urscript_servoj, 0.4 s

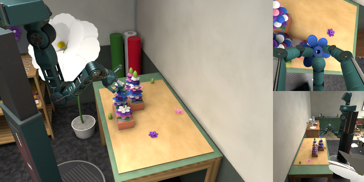R joints 51 -2 140 42 -101 97, 361 -225 1008, 37 -43 -82, -75 -66 0, 24, tips 0 -21 142, 16 9 156, 19 -11 99. Torso joints 737. Base. Camera -376 -1027 1731, 61 57 -55, 68 -74 -1
servoj([0.8855, -0.0412, 2.4412, 0.7328, -1.7608, 1.6946])
rq_move(214)
set_thumb([0.000, -0.021, 0.142])
set_index([0.016, 0.009, 0.156])
set_middle([0.019, -0.011, 0.099])
set_torso([0.737])
set_base([0.000, 0.000, 0.0000])

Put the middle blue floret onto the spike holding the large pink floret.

servoj([0.8472, -0.0659, 2.4269, 0.6642, -1.7201, 1.6489])
rq_move(219)
set_thumb([0.000, -0.019, 0.142])
set_index([0.013, 0.008, 0.155])
set_middle([0.019, -0.010, 0.099])
set_base([0.000, 0.000, 0.0001])
